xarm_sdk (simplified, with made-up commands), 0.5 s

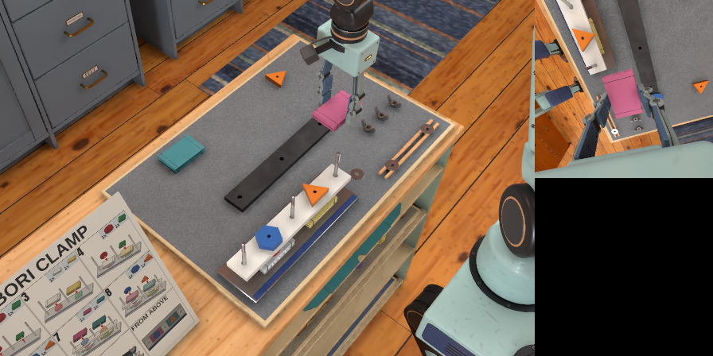R 466 -102 183, 1 0 -100, 100 -5 1, 55. Base. Camera -1 648 1064, 40 -47 -79, -75 -66 0
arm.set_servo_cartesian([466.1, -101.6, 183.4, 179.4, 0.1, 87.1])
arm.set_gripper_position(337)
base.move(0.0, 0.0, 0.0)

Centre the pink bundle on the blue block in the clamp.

arm.set_servo_cartesian([441.1, 16.6, 211.5, 180.0, -0.2, 88.7])
arm.set_gripper_position(281)
base.move(0.0, 0.1, 0.0)
